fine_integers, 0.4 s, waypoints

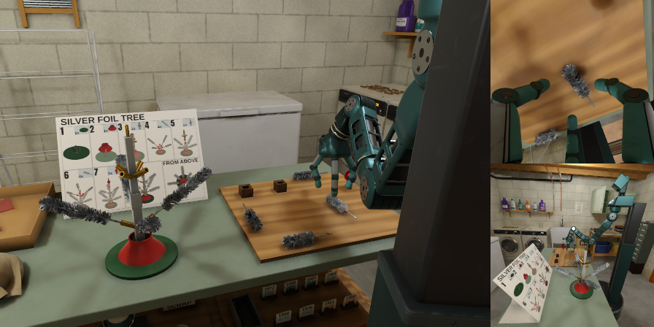R 496 75 82, -13 -5 -99, -59 -80 12, 80, tips 0 -49 152, 42 24 152, -42 24 152. Base. Camera -461 260 526, 93 8 -37, 8 -100 1
49611,7451,8155,28943,-9515,-1671,8041,0,-4887,15219,4207,2429,15231,-4163,2403,15250,0,0,0

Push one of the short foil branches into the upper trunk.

48928,7106,3603,29159,-8753,-1494,5763,0,-3691,15224,3239,1861,15234,-3174,1779,15209,-6,0,4
